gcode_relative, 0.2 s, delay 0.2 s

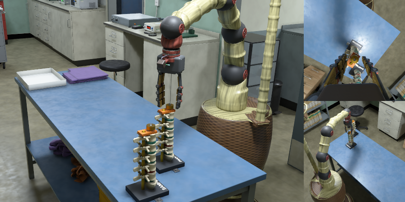R 508 402 267, -1 0 -100, -77 64 0, 54. Base. Camera 922 1626 749, -25 -90 -35, -96 26 2

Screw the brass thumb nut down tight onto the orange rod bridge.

G91 G1 X-7.2 Y-2.0 Z26.0
